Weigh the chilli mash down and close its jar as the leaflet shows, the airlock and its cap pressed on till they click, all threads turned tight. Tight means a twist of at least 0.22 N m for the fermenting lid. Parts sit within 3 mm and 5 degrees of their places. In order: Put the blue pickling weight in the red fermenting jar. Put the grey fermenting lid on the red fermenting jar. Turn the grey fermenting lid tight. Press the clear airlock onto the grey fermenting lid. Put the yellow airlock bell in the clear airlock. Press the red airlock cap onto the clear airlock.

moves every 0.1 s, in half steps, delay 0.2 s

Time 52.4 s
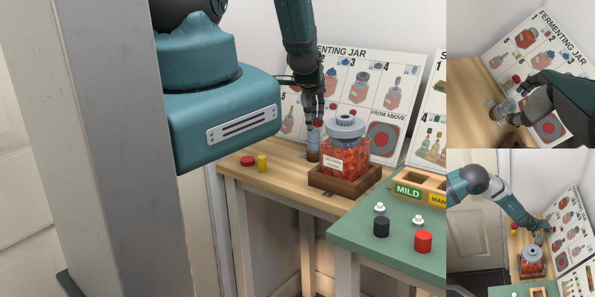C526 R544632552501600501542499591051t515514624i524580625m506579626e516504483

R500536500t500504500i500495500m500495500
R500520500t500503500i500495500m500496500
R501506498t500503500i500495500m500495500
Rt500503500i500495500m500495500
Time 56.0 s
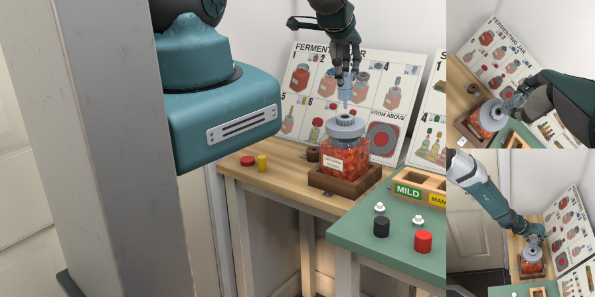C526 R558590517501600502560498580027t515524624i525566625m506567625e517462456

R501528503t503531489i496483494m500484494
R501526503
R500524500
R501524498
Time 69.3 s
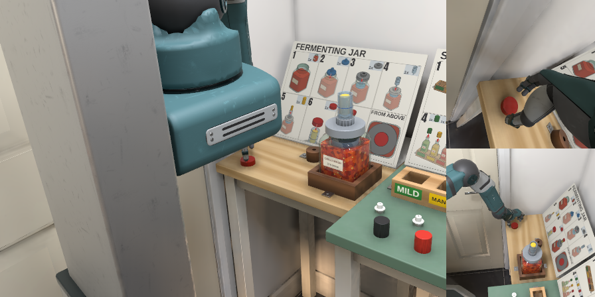C526 R498649555500600501514499599057t515511625i524583625m506584626e493516491

R498530499i500495500m500495500
R500528500t500504500i500495500m500495500
R501518498t500504500i500495500m501495500
Rt500504500i500495500m501495500
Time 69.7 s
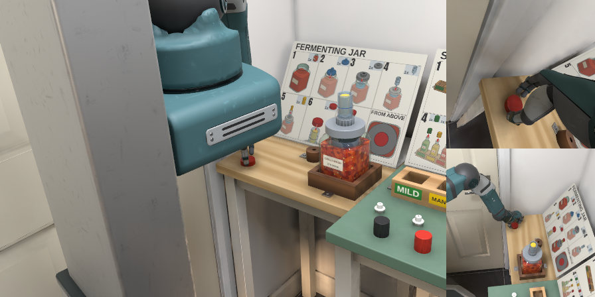C526 R498655555500600501514499599045t515517625i524577625m506578626e493522492

Rt500504500i500495500m500494500
Rt500499500i500499500m500494500
R500500500t501512498i499495499m500495498
Rt502525493i499489497m500491496
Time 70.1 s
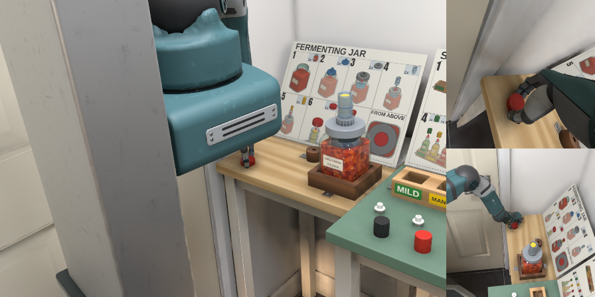C526 R498656555500600501514499599039t515518625i524573626m506572626e493522492

Rt503535489i498485496m499487494
Ri498485496m499486495
Ri498483496m499483495
hold
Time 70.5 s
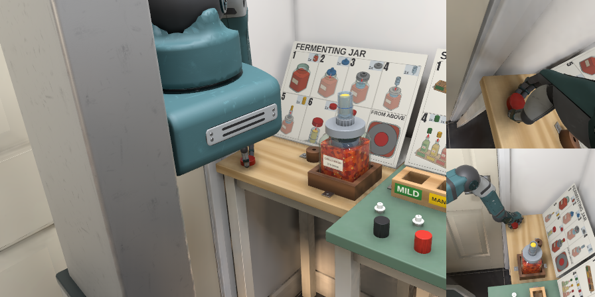C526 R498656555500600501514499599036t515522624i524572625m506572625e493522492

R500496500
R501478498
R503456497
R514430493500502500500
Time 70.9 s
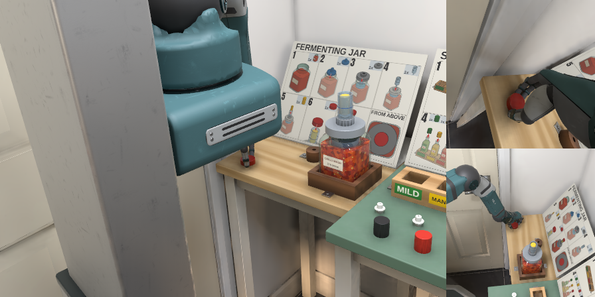C526 R498654555500600501514499599035t515521624i524572625m506572625e493521491

R526414484500504500500
R538406476500508500500
R547408469500510500500
R555412466500512500500
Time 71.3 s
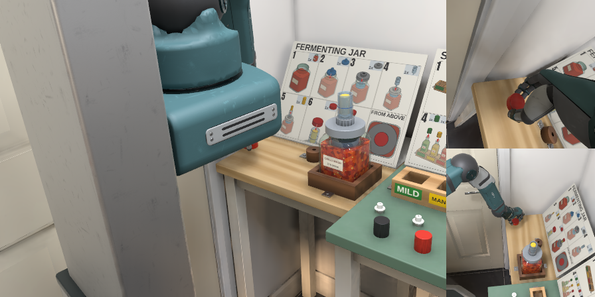C526 R503637552501600502517498598035t515521624i524572625m506572625e496503489

R560416464497514501500
R565420461497514501500
R568424458498514499500
R572426456500516500500
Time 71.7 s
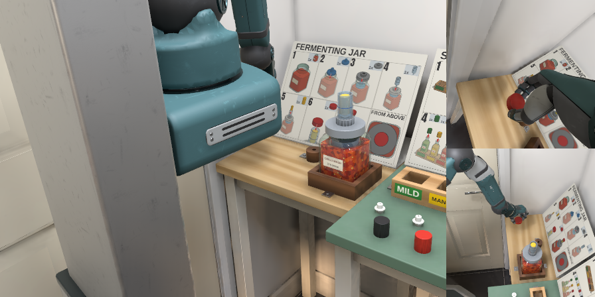C526 R515619544500600502527498596035t515521624i524572625m506572625e501486481

R575430453500518500500
R575436453498518499500
R578438451498518499500
R583442449498520499500
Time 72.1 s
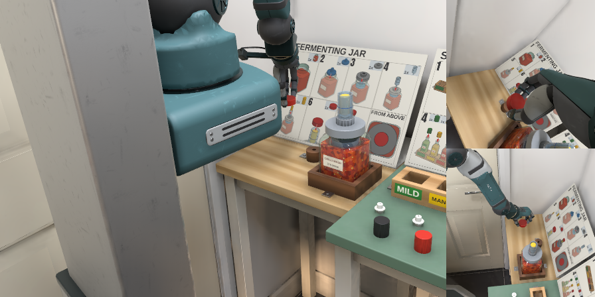C526 R530603535501600502539498592035t515521624i524572625m506572625e507472471

R585450448498520499500
R586462446498520499500
R584472447500520500500
R567488458500516500500
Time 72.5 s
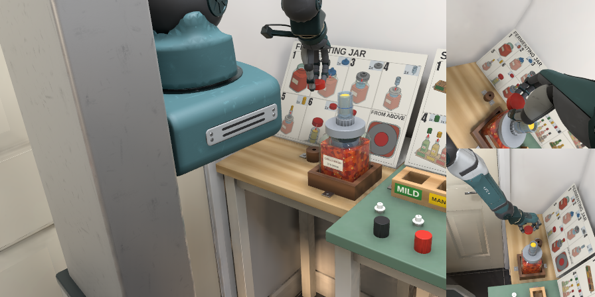C526 R547593524501600502552498586035t515521624i524572625m506572625e513463460

R546502471498510499500
R526506484498506499500
R511502494500502500500
hold
